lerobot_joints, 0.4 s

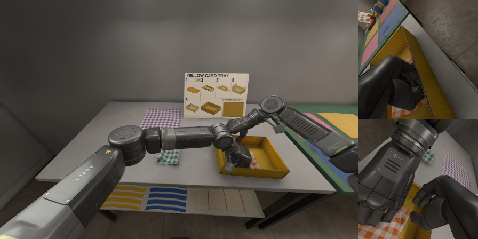R joints 77 51 -66 83 109 -79 -59, 508 -234 918, 0 0 -100, 4 100 0, 16, tips 15 31 124, 21 62 125, 4 62 126, -13 63 121, -28 65 110. L joints 83 -6 -91 74 82 -48 -15, 421 -241 858, 12 -3 -99, 5 100 -3, 2, tips 17 -43 118, 20 -57 122, 4 -64 123, -13 -69 122, -27 -71 109. Torso joints 255. Base. Head 2 34. Camera 119 0 1356, 78 3 -62, 4 -100 -1
{"right_j1.pos": 76.5, "right_j2.pos": 50.8, "right_j3.pos": -65.7, "right_j4.pos": 83.3, "right_j5.pos": 109.0, "right_j6.pos": -78.9, "right_j7.pos": -59.1, "right_grip.pos": 16, "right_thumb_x.pos": 14.8, "right_thumb_y.pos": 31.5, "right_thumb_z.pos": 124.3, "right_index_x.pos": 21.0, "right_index_y.pos": 62.1, "right_index_z.pos": 125.3, "right_middle_x.pos": 4.2, "right_middle_y.pos": 62.0, "right_middle_z.pos": 125.6, "right_ring_x.pos": -12.8, "right_ring_y.pos": 62.5, "right_ring_z.pos": 121.3, "right_little_x.pos": -27.7, "right_little_y.pos": 64.9, "right_little_z.pos": 109.6, "left_j1.pos": 83.4, "left_j2.pos": -6.4, "left_j3.pos": -91.3, "left_j4.pos": 74.3, "left_j5.pos": 82.0, "left_j6.pos": -47.7, "left_j7.pos": -15.0, "left_grip.pos": 2, "left_thumb_x.pos": 17.4, "left_thumb_y.pos": -43.1, "left_thumb_z.pos": 118.4, "left_index_x.pos": 20.5, "left_index_y.pos": -57.2, "left_index_z.pos": 121.9, "left_middle_x.pos": 3.9, "left_middle_y.pos": -63.8, "left_middle_z.pos": 122.8, "left_ring_x.pos": -12.6, "left_ring_y.pos": -69.2, "left_ring_z.pos": 122.0, "left_little_x.pos": -27.4, "left_little_y.pos": -71.1, "left_little_z.pos": 109.0, "t1.pos": 254.7, "forward.pos": 0.0, "left.pos": 0.0, "turn_left.pos": 0.0, "pan.pos": 2.1, "tilt.pos": 34.1}

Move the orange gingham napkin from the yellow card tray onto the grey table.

{"right_j1.pos": 76.5, "right_j2.pos": 50.8, "right_j3.pos": -65.7, "right_j4.pos": 83.3, "right_j5.pos": 109.0, "right_j6.pos": -78.9, "right_j7.pos": -59.1, "right_grip.pos": 17, "right_thumb_x.pos": 14.9, "right_thumb_y.pos": 31.2, "right_thumb_z.pos": 124.4, "right_index_x.pos": 21.0, "right_index_y.pos": 62.3, "right_index_z.pos": 125.4, "right_middle_x.pos": 4.2, "right_middle_y.pos": 62.3, "right_middle_z.pos": 124.8, "right_ring_x.pos": -12.8, "right_ring_y.pos": 63.2, "right_ring_z.pos": 121.3, "right_little_x.pos": -27.7, "right_little_y.pos": 65.6, "right_little_z.pos": 109.6, "left_j1.pos": 83.4, "left_j2.pos": -8.0, "left_j3.pos": -91.4, "left_j4.pos": 72.2, "left_j5.pos": 82.3, "left_j6.pos": -48.4, "left_j7.pos": -15.5, "left_grip.pos": 18, "left_thumb_x.pos": 15.2, "left_thumb_y.pos": -26.2, "left_thumb_z.pos": 123.8, "left_index_x.pos": 21.3, "left_index_y.pos": -58.2, "left_index_z.pos": 124.6, "left_middle_x.pos": 3.9, "left_middle_y.pos": -60.1, "left_middle_z.pos": 124.6, "left_ring_x.pos": -12.6, "left_ring_y.pos": -55.9, "left_ring_z.pos": 122.0, "left_little_x.pos": -27.5, "left_little_y.pos": -57.9, "left_little_z.pos": 109.0, "t1.pos": 254.7, "forward.pos": 0.0, "left.pos": 0.0, "turn_left.pos": 0.0, "pan.pos": 1.9, "tilt.pos": 34.1}
